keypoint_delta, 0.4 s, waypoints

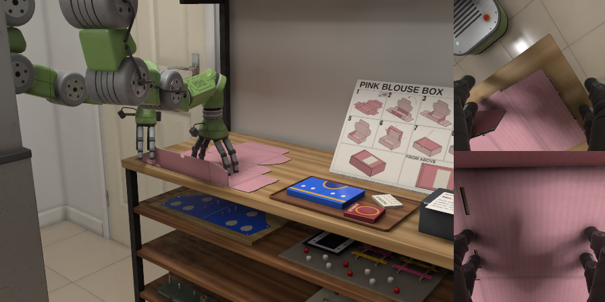R -46 472 1485, 1 100 1, -74 0 67, 126, tips 18 -74 146, 18 74 146, -18 74 146, -18 -73 147. L -278 458 1606, -7 99 -8, -21 6 98, 126, tips 19 75 147, 18 -74 147, -18 -75 146, -18 74 146. Base. Camera 1266, 0 28 96, 100 1 0

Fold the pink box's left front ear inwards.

R499515497493499506508500491t499508503i500492504m500497502r500502502 L553495512501499502501501502t500500500i500499499m500502501r500500500 B500500500
